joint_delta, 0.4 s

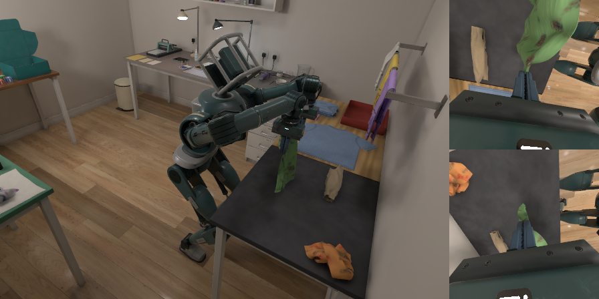R joints 131 34 -101 104 -56 96 158, 384 -121 1024, 1 -3 -100, -100 0 -1, 2. L joints 113 29 -79 101 115 -103 -13, 388 75 1023, 1 -7 -100, -100 1 -1, 3. Torso joints 248. Base. Camera 579 -985 1592, -38 73 -57, 86 50 6

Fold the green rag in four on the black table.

R520486522559536479573498 L505566525598537495543502 B500500500
